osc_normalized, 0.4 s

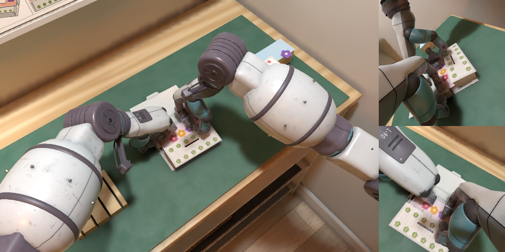R 668 -93 835, -38 13 -92, 92 4 -38, 2, tips 25 43 131, 26 77 135, 9 54 93. L 715 7 822, 15 -5 -99, -2 100 -5, 0, tips 26 -43 132, 30 -68 134, 9 -55 79. Base. Camera 301 190 1579, 44 -31 -84, -61 -79 -2

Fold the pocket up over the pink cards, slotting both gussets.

[0.043, 0.004, 0.042, 0.000, 0.000, 0.000, 0.80, -0.002, -0.014, 0.001, 0.000, 0.000, 0.000, 0.000, 0.000, 0.000, 0.000, 0.000, 0.000, 0.000, 0.000, 0.000, 1.00, 0.000, 0.000, 0.000, 0.000, 0.000, 0.000, 0.000, 0.000, 0.000, 0.000, 0.000, 0.000]
